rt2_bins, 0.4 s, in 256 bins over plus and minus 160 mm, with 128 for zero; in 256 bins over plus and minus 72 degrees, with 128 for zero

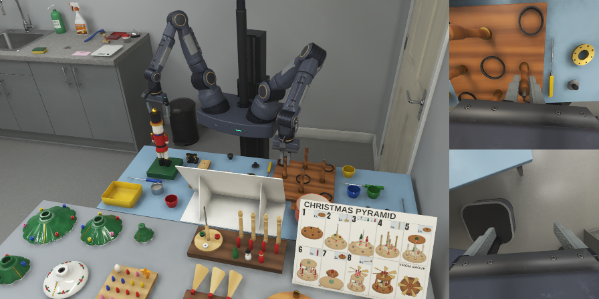R 271 -379 891, 0 0 -100, 0 -100 0, 110. L 398 397 863, 0 0 -100, 7 -100 0, 17. Base. Camera 1705 822 1902, -71 -40 -58, -45 89 -6

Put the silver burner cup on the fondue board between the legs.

0 128 128 128 128 128 128 0 128 128 129 128 128 128 179 128 128 128
